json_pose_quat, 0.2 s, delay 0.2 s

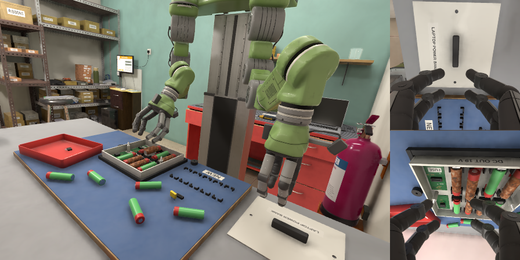R 446 -20 92, 57 -9 -81, 1 99 -10, 55, tips 19 -41 147, 18 31 147, -18 33 147, -18 -33 147. L 471 424 88, 0 0 -100, 100 -2 0, 31, tips 19 24 147, 18 -24 147, -18 -24 146, -18 24 146. Base. Camera 878 488 314, -78 -55 -28, -59 80 9
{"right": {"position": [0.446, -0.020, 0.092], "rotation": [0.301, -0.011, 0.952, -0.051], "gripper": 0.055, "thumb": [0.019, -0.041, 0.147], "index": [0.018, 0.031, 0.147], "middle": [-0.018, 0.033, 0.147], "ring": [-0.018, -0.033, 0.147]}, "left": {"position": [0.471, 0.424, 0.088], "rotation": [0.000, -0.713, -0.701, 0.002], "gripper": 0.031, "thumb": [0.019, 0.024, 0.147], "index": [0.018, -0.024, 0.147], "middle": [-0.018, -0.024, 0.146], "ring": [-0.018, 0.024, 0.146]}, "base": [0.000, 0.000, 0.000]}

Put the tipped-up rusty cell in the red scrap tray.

{"right": {"position": [0.446, -0.014, 0.089], "rotation": [0.296, -0.007, 0.955, -0.039], "gripper": 0.028, "thumb": [0.019, -0.023, 0.147], "index": [0.018, 0.019, 0.147], "middle": [-0.018, 0.019, 0.147], "ring": [-0.018, -0.018, 0.147]}, "left": {"thumb": [0.019, 0.023, 0.146], "middle": [-0.018, -0.023, 0.146], "ring": [-0.018, 0.023, 0.146]}, "base": [0.000, 0.000, -0.001]}
